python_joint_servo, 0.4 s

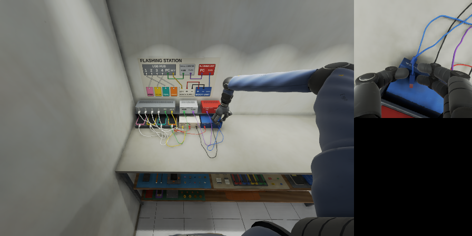R joints 100 49 -122 83 -67 9 18, 836 -493 74, 0 0 -100, -27 96 0, 18, tips 0 -21 159, 15 19 160, -15 19 160. Torso joints 761. Base. Camera 142 -21 766, 75 -11 -65, -15 -99 0
arm.servo_j([1.748, 0.855, -2.128, 1.441, -1.161, 0.162, 0.311])
arm.gripper.move(0.018)
arm.move_thumb(0.000, -0.021, 0.159)
arm.move_index(0.015, 0.019, 0.160)
arm.move_middle(-0.015, 0.019, 0.160)
torso.move(0.761)
base.move(0.000, 0.000, 0.000)

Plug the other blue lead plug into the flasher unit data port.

arm.gripper.move(0.004)
arm.move_thumb(0.000, -0.014, 0.159)
arm.move_index(0.015, 0.011, 0.160)
arm.move_middle(-0.015, 0.012, 0.160)
